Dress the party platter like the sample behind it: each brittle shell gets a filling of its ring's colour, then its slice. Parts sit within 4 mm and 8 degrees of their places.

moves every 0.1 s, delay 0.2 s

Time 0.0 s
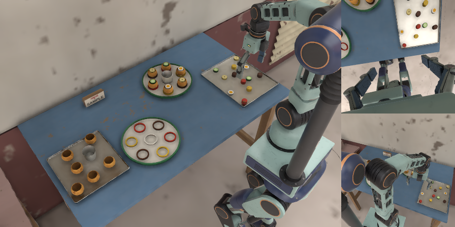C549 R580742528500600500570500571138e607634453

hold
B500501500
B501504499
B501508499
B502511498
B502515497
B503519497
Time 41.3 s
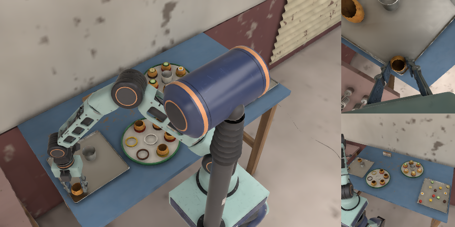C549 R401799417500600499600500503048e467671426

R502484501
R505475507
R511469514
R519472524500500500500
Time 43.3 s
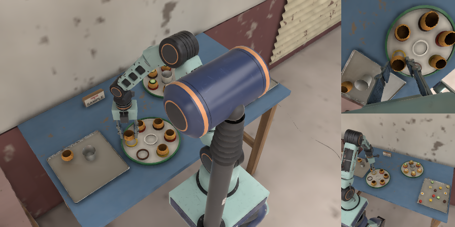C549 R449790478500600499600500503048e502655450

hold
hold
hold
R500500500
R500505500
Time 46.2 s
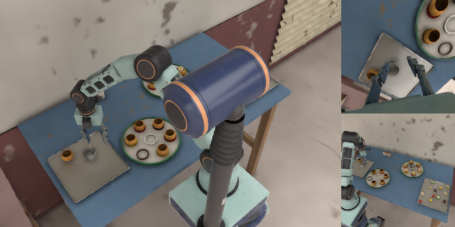C549 R412786467501600499600499495062e483665447

R453501486501504501500e472528492
R458503488501503501500e473528490
R464506489500503501500e476528491
R476508494500503501500
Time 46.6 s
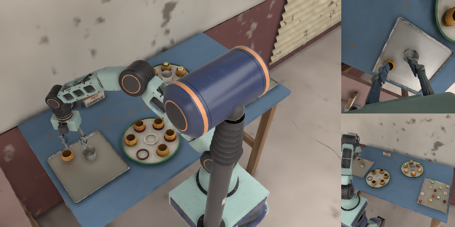C549 R392786460501600500599499489062e470677444

R488510497500503501500
R496506500
R499502500
hold
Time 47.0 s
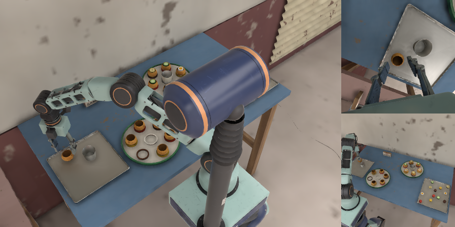C549 R383790458501600499599499484062e463687441

hold
R500510500
R500519500
R500520500
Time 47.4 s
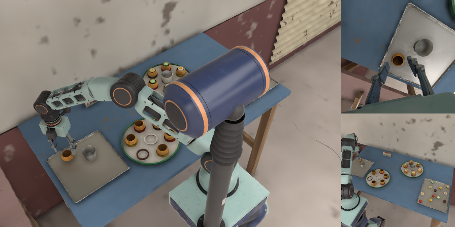C549 R383790458500600499599500484062e463687441

R500515500
R500510500
R499506500
hold
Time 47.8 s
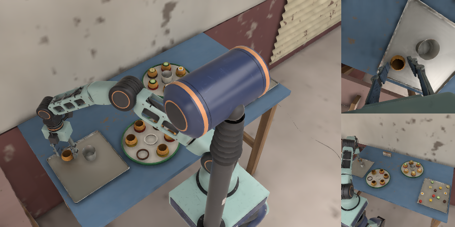C549 R383798458500600499599500484062e461691441

hold
R500500500500500500485
hold
hold
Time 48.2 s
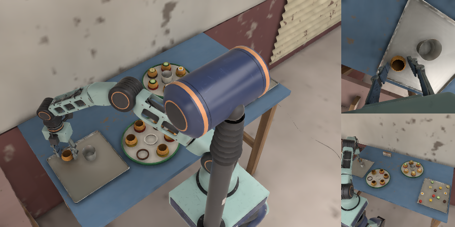C549 R383799458500600499599500485062e461692441

hold
R500498499
R501492500
R502483500
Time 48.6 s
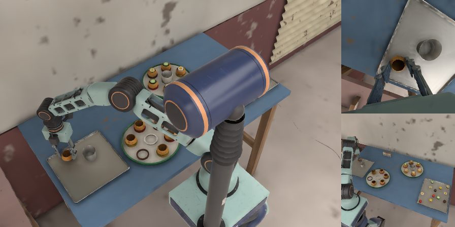C549 R383799458500600499599500484048e461692441

R509473500
R519468500
R533472502
R544481502
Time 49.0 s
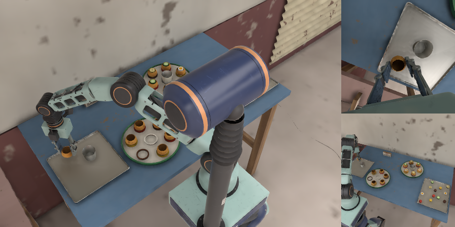C549 R385791458500600500599500485048e463686441

R551490502e534462504
R552497502500500499500e532468503
R554501502e531472501
R553500501e530474499
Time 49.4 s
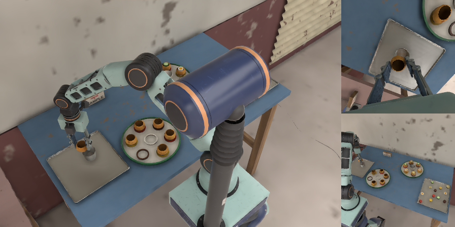C549 R405783459499600500599501484048e476668442

R553500502e530477498
R552500502e529479497
R552500502
R552500502
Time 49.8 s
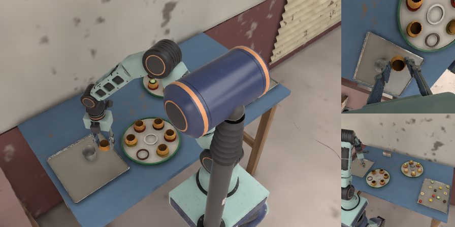C549 R428784460499600500599501484048e490656441

R553503502
R551506502
R544512502
R534518501
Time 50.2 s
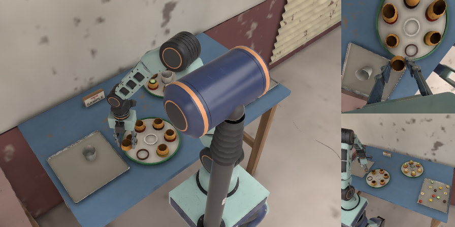C549 R451784461499600500599501484048e503648439

R519519501
R507516501
R502510500
hold
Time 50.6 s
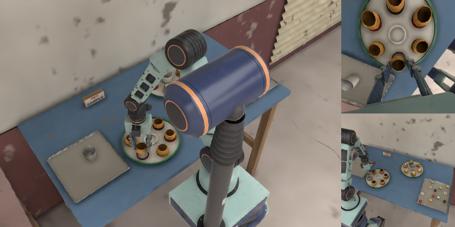C549 R463791462500600500599500484048e507647440

hold
hold
R500505500
R500510500
R500510500
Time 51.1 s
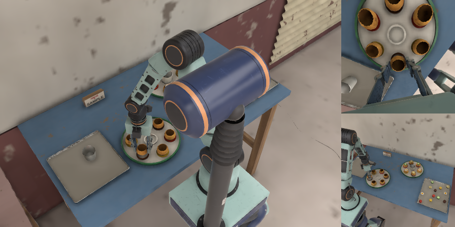C549 R464793462500600500599500484048e505648441

R500507500
R500505500
R500503500
hold
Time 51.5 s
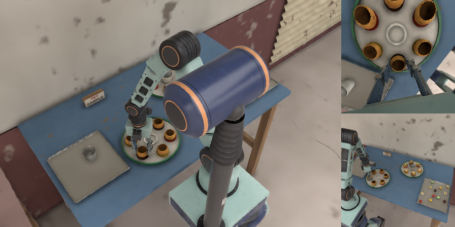C549 R464797462500600500599500484048e503650443

R500500500500500500514
hold
hold
hold
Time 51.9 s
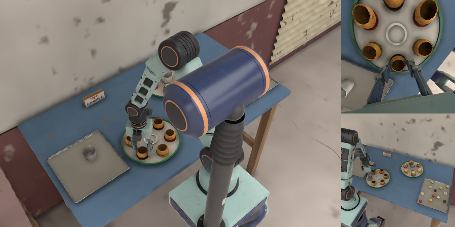C549 R464798462500600500599500484048e502651444

R500499500
R500493500
R499485500
R490478499
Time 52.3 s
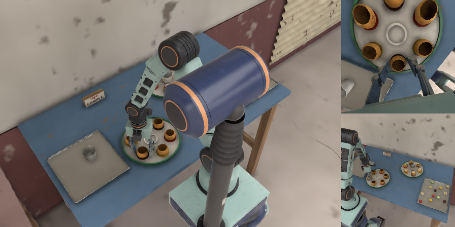C549 R464798462500600500599500484062e502651444

R478476499500500500510
R465482500e494501498
R456490499e484509504
R452497499
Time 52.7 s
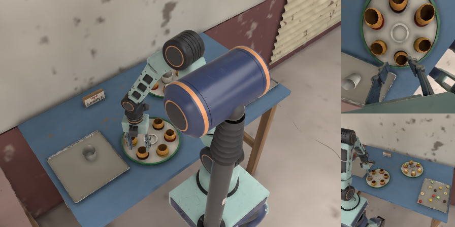C549 R459789461500600500599500484062e505647440

R452500499
R452500499
R451500499
R452500499
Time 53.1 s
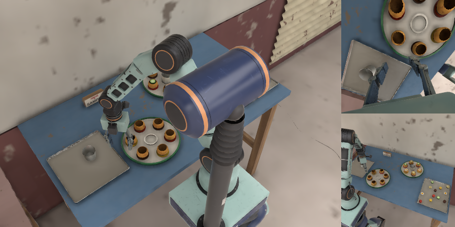C549 R439786461501600500599499484072e496653441

R452501500
R457502500
R464502499
R476505499
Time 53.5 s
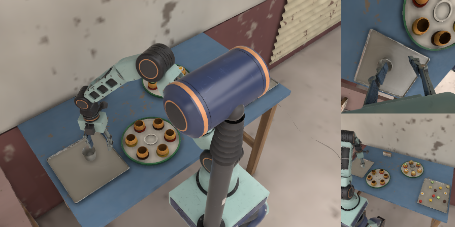C549 R418787460501600499599499484072e484662443

R487507500
R495505501
hold
hold
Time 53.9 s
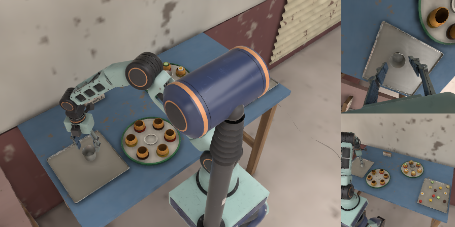C549 R406789460501600499599499484072e476669443

hold
R500507499
R500514499
R500515500
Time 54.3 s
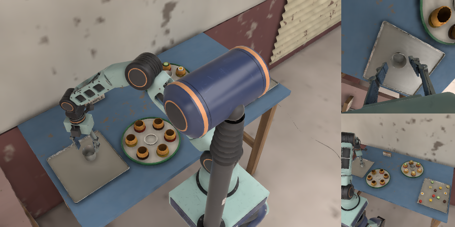C549 R406789460500600500599500484072e476669443

R501511500
R501507500e500503505
R500504500e501502504
hold
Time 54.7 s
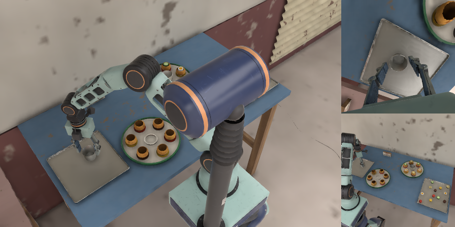C549 R406795460500600500599500485072e474672443

hold
R500500500500500500483
R500500500
hold
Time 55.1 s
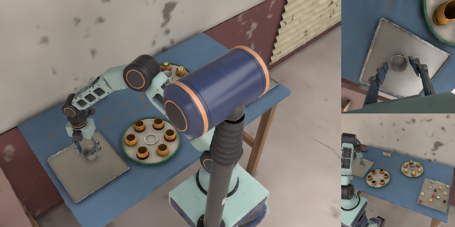C549 R406796460500600500599500484072e475672445

hold
R500498500
R500492500
R502484500
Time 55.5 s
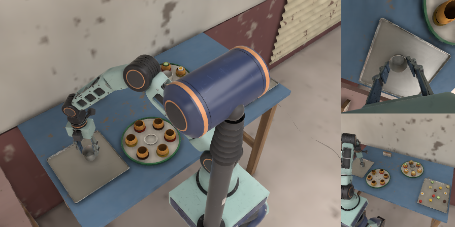C549 R406796460500600500599500484057e474672445

R510476503
R520471507
R532476511
R542484514
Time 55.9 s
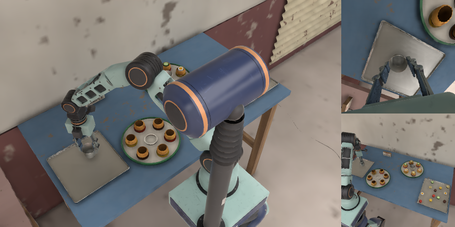C549 R408789460500600500599500485057e478668444

R547492516
R549498516
R548501516
R548500516
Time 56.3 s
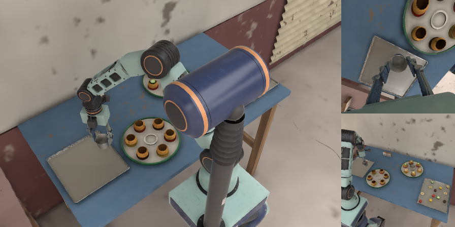C549 R425781466499600500599500484057e491657444

R548500516e528488503
R548500516
R548501516
R547503516
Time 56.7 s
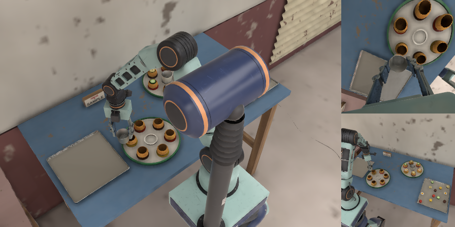C549 R446782473499600500599501484057e503651444

R542508514
R533513511
R520516506
R508515503
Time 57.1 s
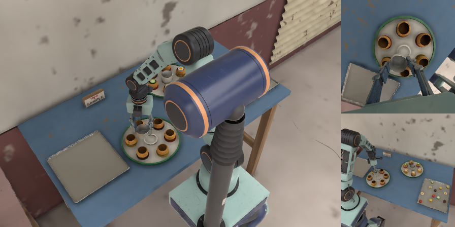C549 R466783480499600500599501485057e513648445

R502509501
hold
hold
R500504499
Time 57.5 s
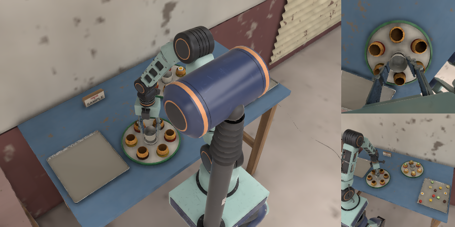C549 R471789482500600499599500485057e513649448

R500509499
R500510499
R500508500
R501505499
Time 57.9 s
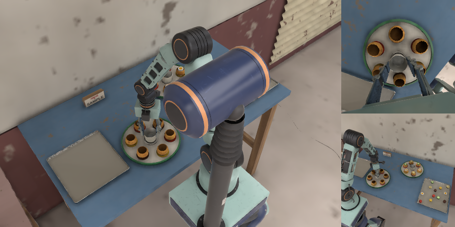C549 R471792482500600500599500484057e512650449

R500503499
hold
R500500501500500500515
hold
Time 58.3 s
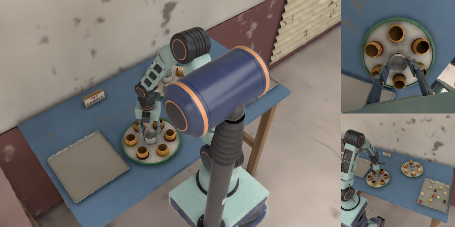C549 R471794482500600500599500484057e511651451

R500500500
hold
R500498500
R501491500
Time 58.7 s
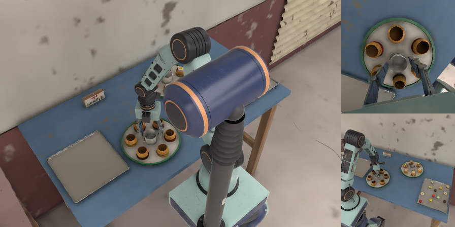C549 R471794482500600500599500484072e511651451

R504485502500500500468
R517483508
R531485516
R542491521e527494502
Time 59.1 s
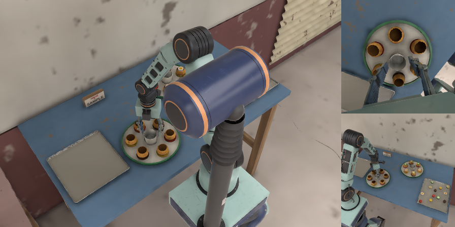C549 R473789482500600500599500485067e513650449

R547497523e527498506
R549500525
R549500525
R549500525
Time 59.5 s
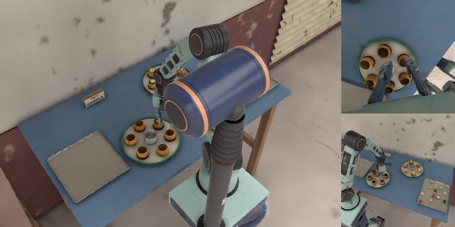C549 R492786492500600499599500484040e524647449

R549500524
R549500524
R549500525
R549500525
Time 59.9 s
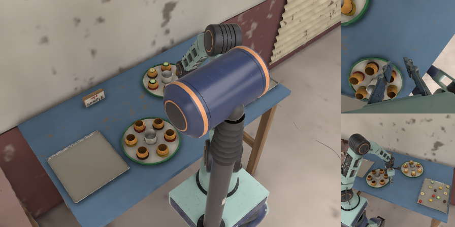C549 R513786503500600499599500485040e534648452

R550500525e525508509
R549500524e525509509
R549500525e523510509
R550500525e523512510
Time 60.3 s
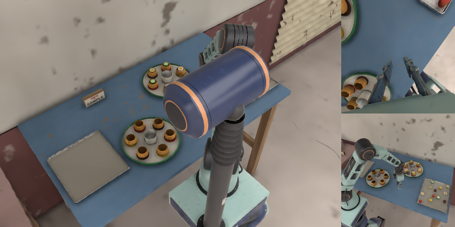C549 R534786514500600499599500485040e544651456

R549500524
R549500525
R549501525
R548501525
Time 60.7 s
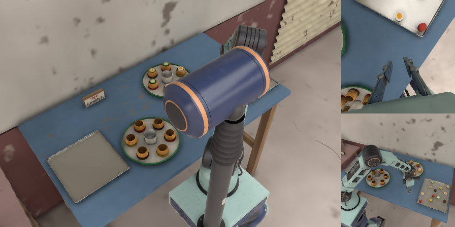C549 R556786526500600499599500485040e555656460

R547502524
R543507522
R535513518
R521516511
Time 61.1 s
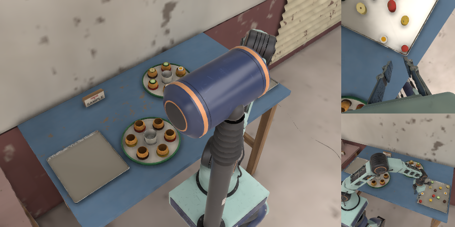C549 R577787537500600499599500485040e564664466

R509515505
R502508501
R500503500
hold
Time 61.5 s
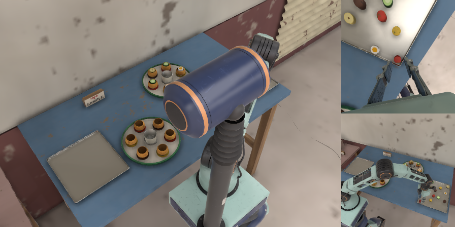C549 R585793541500600499599500485040e570673470

R500500500
R500500500
R499505500
R499511501e505507503
R499513501
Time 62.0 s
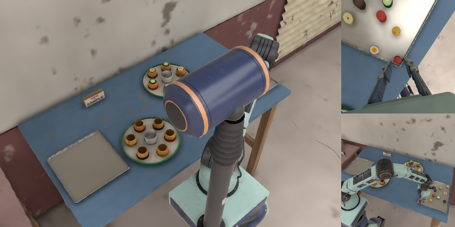C549 R585793541500600500599500484040e570673470

R500509501
R499506500
R500504500
hold
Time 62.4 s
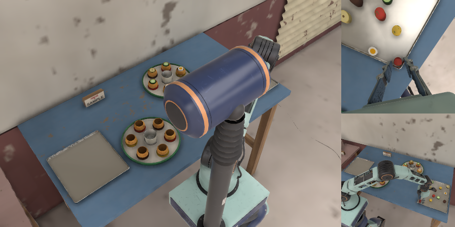C549 R585798541500600500599500484040e571675472

R500500500
R500499500500500500486
hold
R500500500
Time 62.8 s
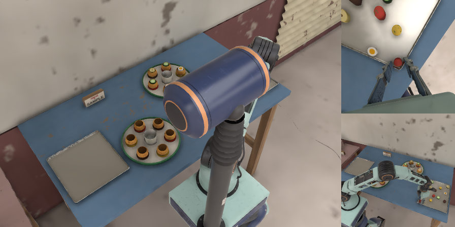C549 R585799541500600500599500484040e571676472

hold
R500499500
R499492500
R498483499
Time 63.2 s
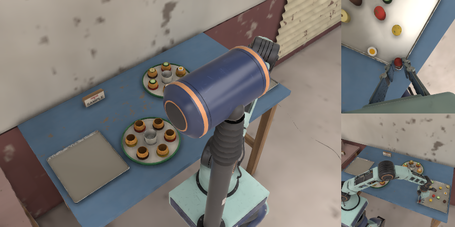C549 R585799541500600500599500484026e571676472

R491473497
R482467494
R467472490
R456481486
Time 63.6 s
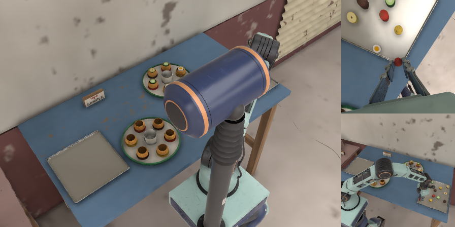C549 R582790540500600500599500484026e569671470

R450491484
R449497484
R449500484
R448501484
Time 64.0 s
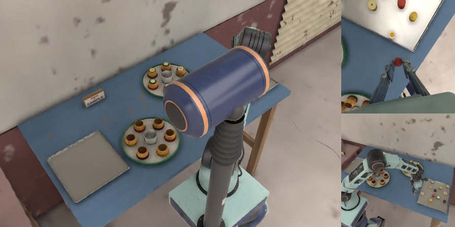C549 R563783534500600500599500485026e560661464

R448500483e480490494
R449500484
R449500484
R448500484
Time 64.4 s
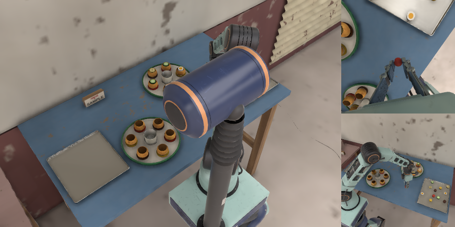C549 R540783526501600500599499484026e549655461

R449500484
R449500484
R449500483
R449500484
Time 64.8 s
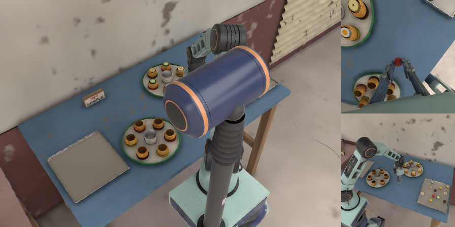C549 R518783519501600500599499484026e539652459

R449500484
R449500484e481501499
R449500484
R449500484
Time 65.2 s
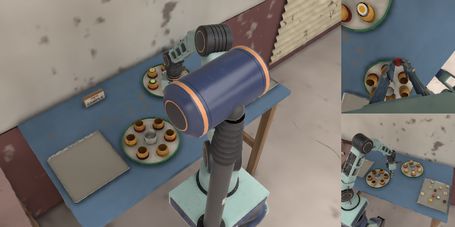C549 R495783511501600500599499484026e528652457

R449500483
R450501484
R454502486
R461504488
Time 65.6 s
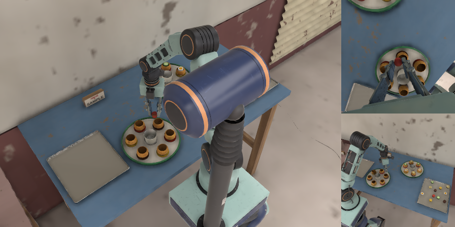C549 R473783504501600499599499484026e518653456

R474507492
R487509496
R495506499
hold
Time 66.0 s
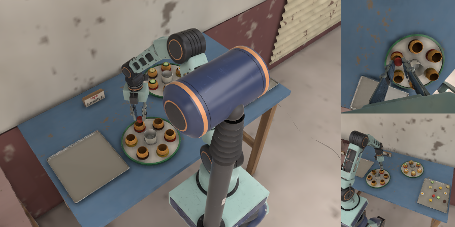C549 R458785499501600499599499484026e508656457

hold
hold
hold
R500507500
R500513500
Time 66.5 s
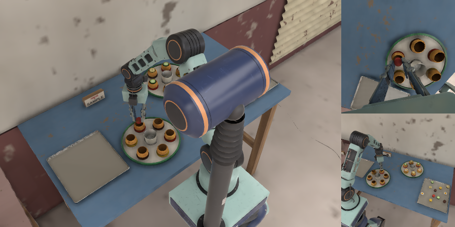C549 R458786499500600499599500484026e507657457

R500514500
R500510500
R501506500
R500503500
